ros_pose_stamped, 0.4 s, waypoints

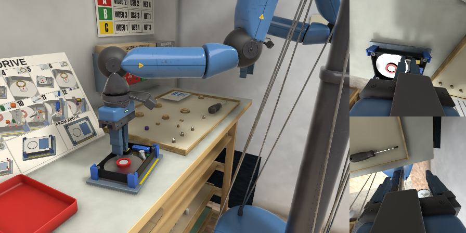R 220 -226 152, 0 0 -100, -6 -100 0, 94. L 373 465 47, 0 0 -100, 16 -99 0, 15. Base. Camera -31 899 360, 45 -82 -36, -87 -49 2
right_pose: {position: {x: 0.2203, y: -0.2259, z: 0.1525}, orientation: {x: 1.000, y: -0.028, z: -0.001, w: 0.002}}
right_gripper: {position: 0.0940}
left_pose: {position: {x: 0.3730, y: 0.4649, z: 0.0475}, orientation: {x: 0.997, y: 0.081, z: -0.001, w: 0.000}}
left_gripper: {position: 0.0149}
base: {forward: 0.0000, left: 0.0000, turn_left: 0.000}

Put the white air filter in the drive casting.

right_pose: {position: {x: 0.2203, y: -0.2262, z: 0.1523}, orientation: {x: 1.000, y: -0.025, z: 0.001, w: -0.002}}
left_pose: {position: {x: 0.3731, y: 0.4649, z: 0.0419}, orientation: {x: 0.996, y: 0.089, z: -0.001, w: 0.000}}
left_gripper: {position: 0.0075}
base: {forward: 0.0002, left: -0.0001, turn_left: 0.000}
